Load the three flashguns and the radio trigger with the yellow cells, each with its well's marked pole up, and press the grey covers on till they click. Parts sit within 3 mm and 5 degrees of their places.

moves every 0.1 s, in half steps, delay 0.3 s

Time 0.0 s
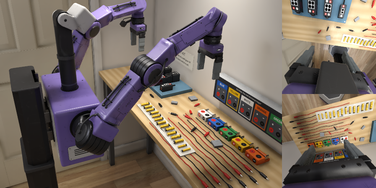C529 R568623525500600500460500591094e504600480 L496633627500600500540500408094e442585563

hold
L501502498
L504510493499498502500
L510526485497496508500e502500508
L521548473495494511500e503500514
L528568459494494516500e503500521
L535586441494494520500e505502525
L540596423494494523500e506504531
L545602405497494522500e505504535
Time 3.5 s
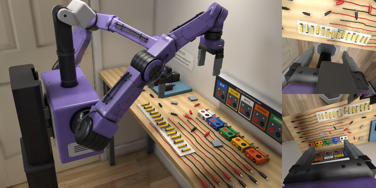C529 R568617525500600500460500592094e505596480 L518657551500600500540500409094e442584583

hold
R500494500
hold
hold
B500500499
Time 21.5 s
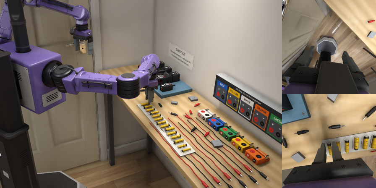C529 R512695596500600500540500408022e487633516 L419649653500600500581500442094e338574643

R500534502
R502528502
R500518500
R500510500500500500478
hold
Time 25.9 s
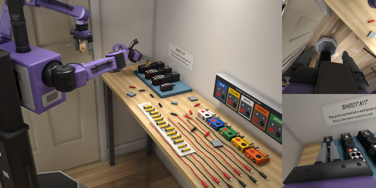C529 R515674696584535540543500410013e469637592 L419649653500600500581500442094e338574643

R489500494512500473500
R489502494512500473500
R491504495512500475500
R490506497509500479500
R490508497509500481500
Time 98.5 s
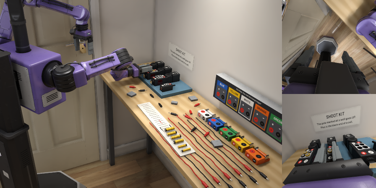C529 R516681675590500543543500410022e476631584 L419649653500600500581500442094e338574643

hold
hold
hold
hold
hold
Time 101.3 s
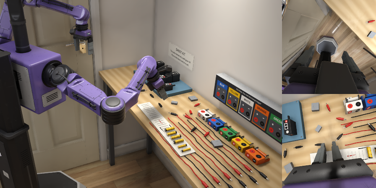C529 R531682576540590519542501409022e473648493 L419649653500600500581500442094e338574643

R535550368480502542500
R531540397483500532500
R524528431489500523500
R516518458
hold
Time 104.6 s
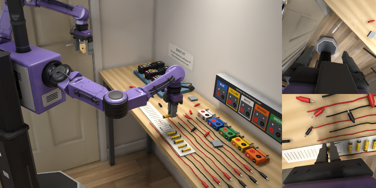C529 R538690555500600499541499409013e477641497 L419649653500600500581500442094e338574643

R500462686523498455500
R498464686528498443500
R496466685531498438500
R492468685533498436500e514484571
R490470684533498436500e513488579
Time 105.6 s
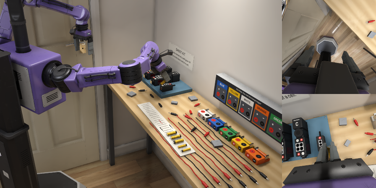C529 R537676624551583522541499409013e489624531 L419649653500600500581500442094e338574643

R481496594528498443500
R486500559522498457500
R492502531514498472500
R496502512508498485500
hold
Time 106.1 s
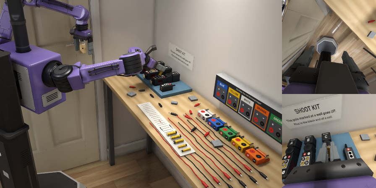C529 R534673653579549537542500409013e489623552 L419649654500600500581500442094e338574643

hold
R500500500
hold
hold
R500502500
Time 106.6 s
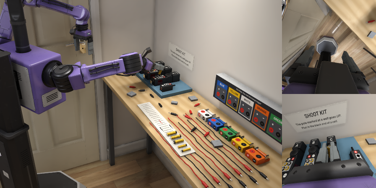C529 R533673657584536540543500410013e488625555 L419649653500600500581500442094e338574643

R502506500
R504508501500500498500
R506508503501500496500
R504506501503500490500
R498502500506500485500
R492500497511500479500
R490500497512500475500
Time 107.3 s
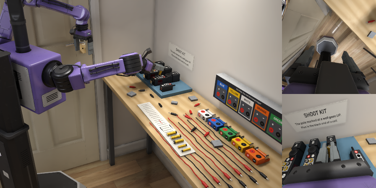C529 R534674657584536540543500410013e488625556 L419649653500600500581500442094e338574643

R489502494512500473500
R489502494512500473500
R488504496512500475500
R490504497511500479500
R490506497511500481500
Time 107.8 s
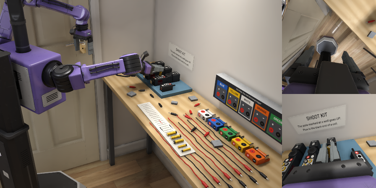C529 R533675656588522542543500410013e488627557 L419649653500600500581500442094e338574643

R492508497508500485500
R494512497506500489500
R496514499503500492500
R498514500503500494500
R498514500
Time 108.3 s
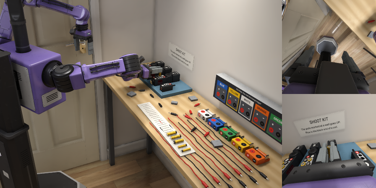C529 R531676655590506543543500410013e488629560 L419649653500600500581500442094e338574643

R498514498501500496500
R498514498501500496500
R498514500
R498512500502500498510
R498510500502500500509
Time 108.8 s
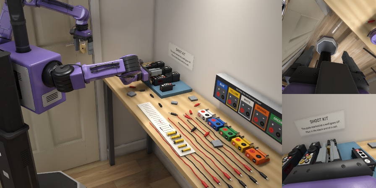C529 R530679655590501543543500410013e487631562 L419649653500600500581500442094e338574643

R500506500500500500500
hold
hold
hold
hold
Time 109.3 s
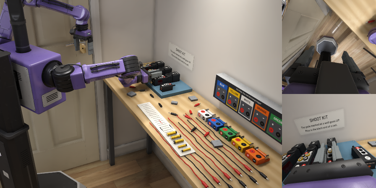C529 R530681655590500543543500410022e487632564 L419649653500600500581500442094e338574643

hold
hold
hold
hold
hold
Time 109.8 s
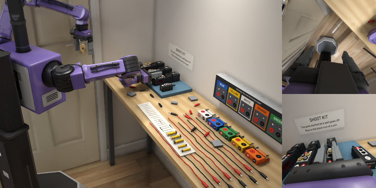C529 R530681655590500543543500410022e487632564 L419649653500600500581500442094e338574643

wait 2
R499496496500500502500
R500494486499500504500
R503488464494500511500
R507486436491500521500
R512486399485500532500
R515490369480500544500
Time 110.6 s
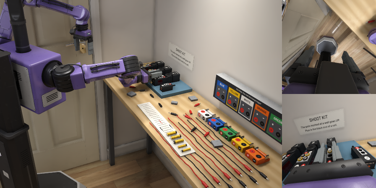C529 R530681655590501543543500410022e487631563 L419649653500600500581500442094e338574643

R512494342477502551500
R510496330476502555500
R507500323476500557500
R505502321475500559500
R503504323475500559500
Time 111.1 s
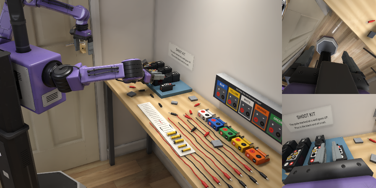C529 R533679635588524541543500410022e490627538 L419649653500600500581500442094e338574643

R503504323475500561500
R503506323473500561500e419590389
R505506321473498561500e427572419
R506514317473500561500e436546436
R506524315473500561500e448528452
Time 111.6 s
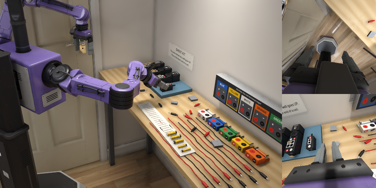C529 R534678601572562533541501409022e480640500 L419649653500600500581500442094e338574643

R508538315471500561500
R511550320471500561500
R519558327471502559500
R525560338474502555500
R528554363477502549500
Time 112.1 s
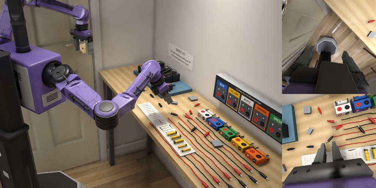C529 R536682566541589520541501409022e467650487 L419649653500600500581500442094e338574643

R528546391480502540500
R521532426486502526500
R514520456490502515500
R507510477495500507500
hold
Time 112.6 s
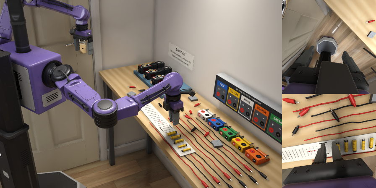C529 R540692536507600504541501409022e467646487 L419649653500600500581500442094e338574643

hold
hold
hold
R500514500
R500528500500502500500
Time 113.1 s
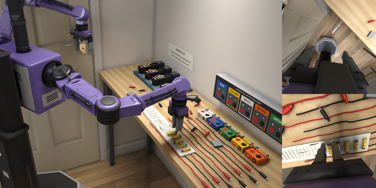C529 R542695530500600500540500409022e469645488 L419649653500600500581500442094e338574643

R500534500
R500532500
hold
R498510500500500500478
hold
hold
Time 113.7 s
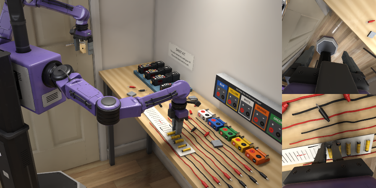C529 R542700530500600500540500408022e469645488 L419649653500600500581500442094e338574643

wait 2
R500496500
R500492500
R500482502
R497474504
R495466518
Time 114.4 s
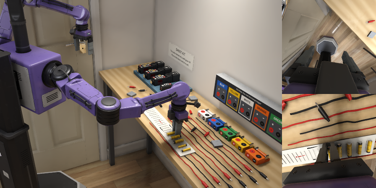C529 R542701530500600500540500408013e469645488 L419649653500600500581500442094e338574643

R491462533
R489458565
R487456595
R486456627
R489456652
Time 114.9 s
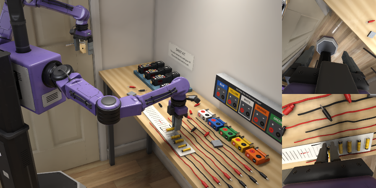C529 R541695533500600500540500408013e470645489 L419649653500600500581500442094e338574643

R493456667500500498500
R498456673503500494500
R499458676508500483500
R501460678516500470500
R499464678522498457500
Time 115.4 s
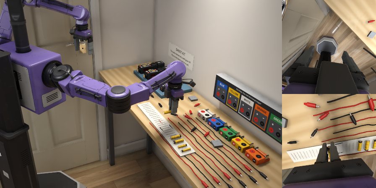C529 R540687559500600499540499408013e479639499 L419649653500600500581500442094e338574643

R499468678526498447500
R497470677528496443500
R495470677531496440500
R491472677531496440500
R489472676531496440500e517490579
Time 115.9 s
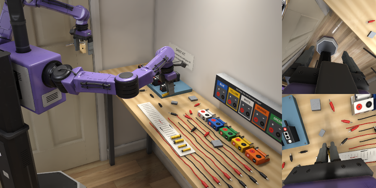C529 R540680593523597509540499408013e486631514 L419649653500600500581500442094e338574643

R487474674531496440500e516496597
R484476671531496440500
R481480661531496438500
R482486643529498437500
R482494611527498441500
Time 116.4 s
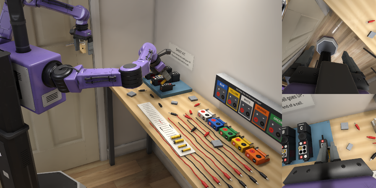C529 R539675627558577526541500409013e490628528 L419649653500600500581500442094e338574643

R485498581523498449500
R489502547519496462500
R494500525514498476500
R497502510
hold
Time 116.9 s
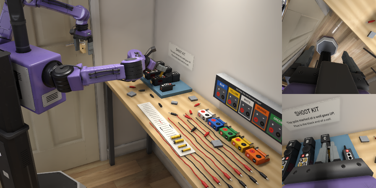C529 R535673651581544538542500409013e490629548 L419649654500600500581500442094e338574643

hold
hold
hold
hold
R502504500
R504506501500500498500
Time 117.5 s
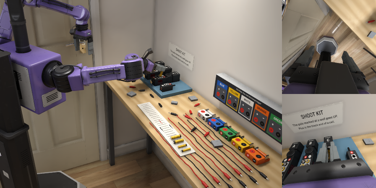C529 R535673653584536540543500410013e490630550 L419649653500600500581500442094e338574643

R506508503501500496500
R504506501503500490500
R498502500506500485500
R494500497511500477500
R491500495512500475500
R489500494512500473500
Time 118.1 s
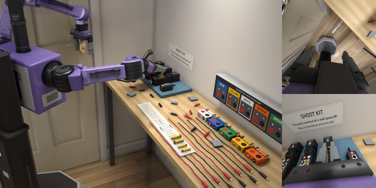C529 R536675653585534540543500410013e490631551 L419649653500600500581500442094e338574643

R489502494512498473500
R488504496512498475500
R490506497511500479500
R490506497511500481500
R492508497508500485500
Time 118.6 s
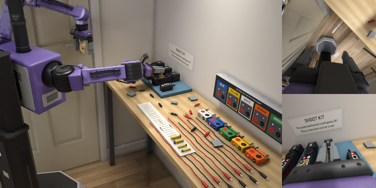C529 R534675652589516542543500410013e490632552 L419649653500600500581500442094e338574643

R494512497506500489500
R496512499503500492500
R498514500
R498514500501500496500
R498514498503500496500
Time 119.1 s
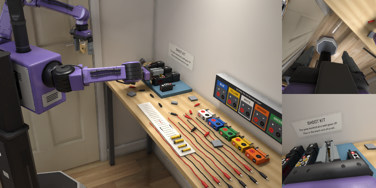C529 R532676652590503543543500410013e490635554 L419649653500600500581500442094e338574643

R498516498
R498514500
R498512500500500498500
R500510500500500498510
R500508500500500498509
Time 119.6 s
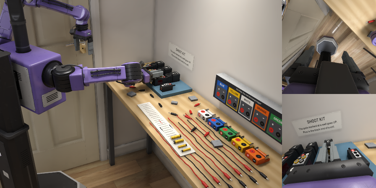C529 R532679651590501543543500410013e489636556 L419649653500600500581500442094e338574643

R500504500500500500500
hold
hold
hold
R501496494500500502500
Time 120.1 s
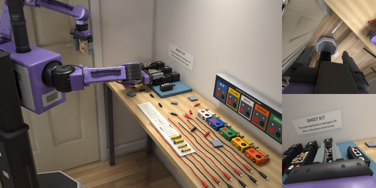C529 R532681652590500543543500410022e489637557 L419649653500600500581500442094e338574643

R502494486497500504500
R505488462494500511500
R509486435491500521500
R513486397485500532500
R515490365482502544500
R515494338479502551500
